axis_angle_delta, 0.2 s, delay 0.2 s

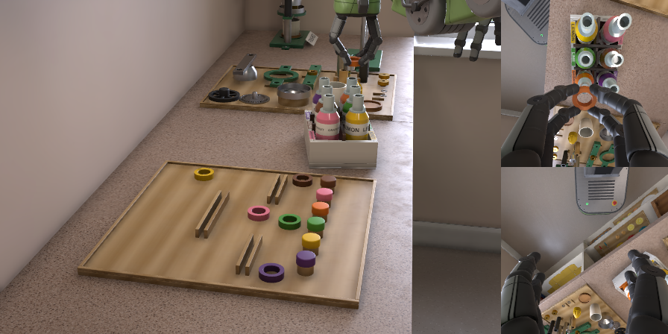R 356 -157 219, 0 0 -100, 0 100 0, 126, tips 18 -74 147, 18 74 147, -18 74 147, -18 -74 147. L 555 21 188, 0 0 -100, 66 75 0, 13, tips 19 14 146, 18 -15 146, -18 -13 145, -18 13 146. Base. Camera -437 1155 591, 70 -60 -40, -65 -76 0

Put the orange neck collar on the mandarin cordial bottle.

right position: 0.0 0.1 0.0
left position: 0.0 0.0 -1.3; rotation: -0.92 -0.39 0.00 0.3; gripper: 0.0; thumb: -0.1 -1.0 -0.4; index: 0.0 1.6 -0.7; middle: 0.0 1.3 -0.5; ring: 0.0 -1.3 -0.6
base: 0.0 0.0 0.0
